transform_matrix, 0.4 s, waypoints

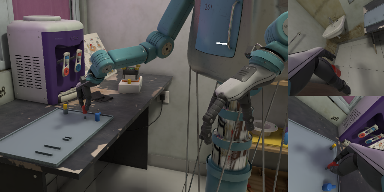R 482 -325 769, 0 -1 -100, 31 -95 1, 3, tips 15 34 124, 16 61 125, 6 44 64. L 350 340 921, 0 0 -100, -100 0 0, 96, tips 15 12 123, 21 -106 124, 4 -106 125. Base. Camera 740 742 1163, -42 -86 -31, -90 43 2
right matrix: 0.952 0.305 0.003 0.482 0.305 -0.952 -0.006 -0.325 0.001 0.007 -1.000 0.769; gripper: 0.003; thumb: 0.015 0.034 0.124; index: 0.016 0.061 0.125; middle: 0.006 0.044 0.064
left matrix: 0.000 -1.000 0.000 0.350 -1.000 0.000 0.000 0.340 0.000 0.000 -1.000 0.921; gripper: 0.096; thumb: 0.015 0.012 0.123; index: 0.021 -0.106 0.124; middle: 0.004 -0.106 0.125
base: 0.000 0.000 0.000

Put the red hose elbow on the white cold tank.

right matrix: 0.945 0.327 0.004 0.451 0.327 -0.945 -0.005 -0.368 0.002 0.006 -1.000 0.814; gripper: 0.000; thumb: 0.017 0.047 0.120; index: 0.018 0.050 0.121; middle: 0.006 0.045 0.063
